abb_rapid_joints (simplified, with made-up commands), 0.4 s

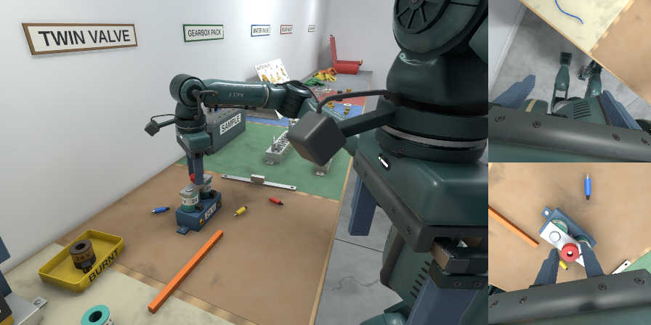R joints 115 44 -100 81 -74 101 7, 511 -272 121, -1 -1 -100, 50 -87 0, 36. L joints 152 40 -98 113 -34 101 -105, 256 133 258, 0 0 -100, 0 -100 0, 110. Torso joints 251. Base. Camera 377 313 453, 2 -89 -45, -100 -3 0
T_ROB_R: MoveAbsJ [115.0,44.4,-100.2,81.5,-73.7,100.5,7.2], v10, fine, tool0;
T_ROB_R: g_MoveTo 36.3;
T_ROB_L: MoveAbsJ [151.7,40.0,-98.2,113.4,-34.1,100.5,-104.5], v10, fine, tool0;
T_ROB_L: g_MoveTo 110.0;
Set_torso [250.5];
Set_base [0.0,0.0,0.0];

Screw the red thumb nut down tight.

T_ROB_R: MoveAbsJ [112.6,44.7,-96.5,81.6,-75.8,102.1,-44.0], v40, fine, tool0;
Set_base [-0.2,-0.1,0.0];
